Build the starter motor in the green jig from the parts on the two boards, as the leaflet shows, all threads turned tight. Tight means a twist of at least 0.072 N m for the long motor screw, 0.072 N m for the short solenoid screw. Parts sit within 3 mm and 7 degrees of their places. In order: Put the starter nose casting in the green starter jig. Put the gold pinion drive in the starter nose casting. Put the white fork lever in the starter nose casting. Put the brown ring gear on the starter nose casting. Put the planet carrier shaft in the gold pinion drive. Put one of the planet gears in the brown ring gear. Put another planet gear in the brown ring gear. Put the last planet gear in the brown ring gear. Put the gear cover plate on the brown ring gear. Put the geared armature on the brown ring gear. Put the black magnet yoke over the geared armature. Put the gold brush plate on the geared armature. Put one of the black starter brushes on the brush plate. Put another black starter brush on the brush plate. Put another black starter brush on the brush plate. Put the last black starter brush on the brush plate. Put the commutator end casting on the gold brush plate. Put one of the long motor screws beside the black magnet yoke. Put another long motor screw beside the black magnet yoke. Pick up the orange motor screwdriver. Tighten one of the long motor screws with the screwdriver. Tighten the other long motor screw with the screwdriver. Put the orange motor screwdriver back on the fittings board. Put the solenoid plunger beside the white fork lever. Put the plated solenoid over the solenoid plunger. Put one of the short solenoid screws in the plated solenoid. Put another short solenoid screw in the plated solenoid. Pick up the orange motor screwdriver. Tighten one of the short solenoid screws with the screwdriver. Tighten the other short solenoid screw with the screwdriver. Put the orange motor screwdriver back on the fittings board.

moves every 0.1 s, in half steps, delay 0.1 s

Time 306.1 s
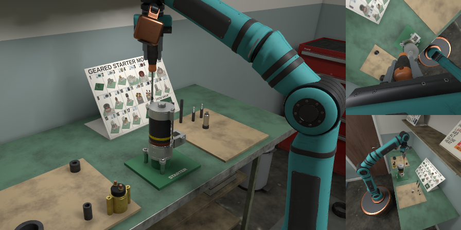C526 R487567489500600500600500501031

R503500499502628501500
R504500497502630501500
R504500497502630501500
R503500499500630500500
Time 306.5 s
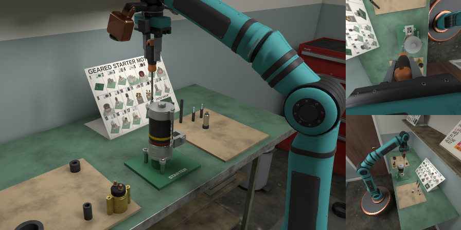C526 R487567489500600500568500427031

R503500499500630500500
R501500498500630500500
R502500497501630498500
R501500498501628498500
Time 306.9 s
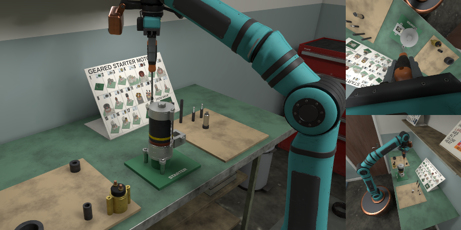C526 R487567490500600500491500400031

R501500498500628500500
R503500499500630500500
R503500499500630500500
R501500498500630500500
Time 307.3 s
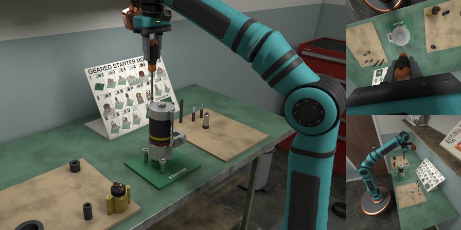C526 R487567490500600500420500439031

R501500498500630500500
R501500498500630500500
R501500498500630500500
R501500498500630500500
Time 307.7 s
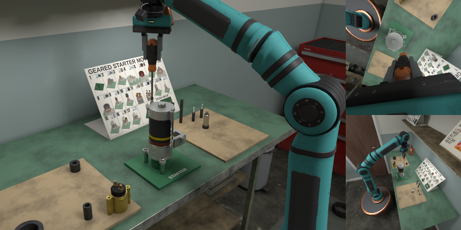C526 R487567490500600500402500519031

R501500498500630500500
R501500498500628500500
R501500498500628500500
R503500499500624500500
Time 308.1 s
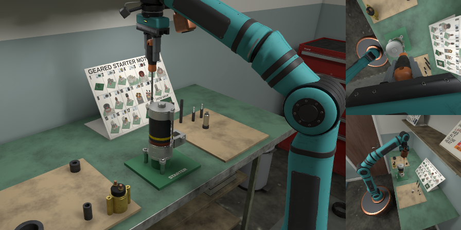C526 R487567490501600500448500585031

R503494499500586500500
R503490499500534500500
R501488498500466500500
R501492498500412500500
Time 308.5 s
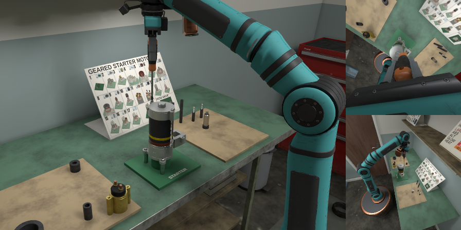C526 R487566490501600500490500599031

R501496498499382502500
R501498498500374500500
R501498498500374500500
R502498497500374500500
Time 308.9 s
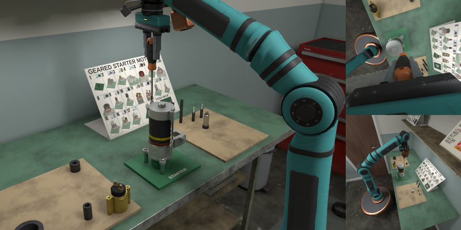C526 R487566490501600500425501566031

R501498498499374502500
R504496497499372502500
R503496499499372502500
R504496497500372500500
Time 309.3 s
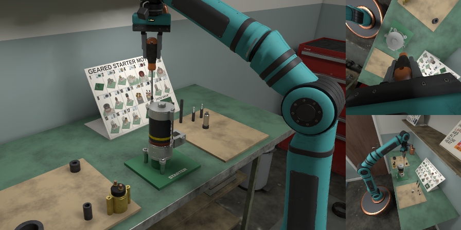C526 R487566490501600500401501490031

R501498498500374500500
R502498497500374500500
R502498497499374502500
R504496497499372502500
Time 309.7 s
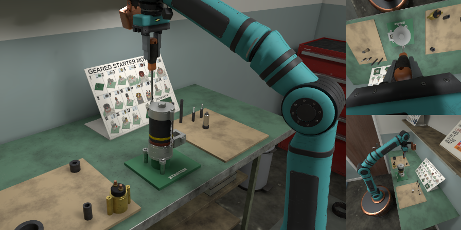C526 R487566489501600500440501420031

R503496499499372502500
R503498499500372500500
R503498499498372499500
R504498497498372499500
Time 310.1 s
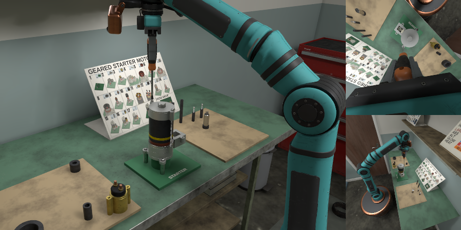C526 R487566489500600501520501402031

R503496499498374499500
R503496499500374500500
R503496499500374500500
R503498499498372499500
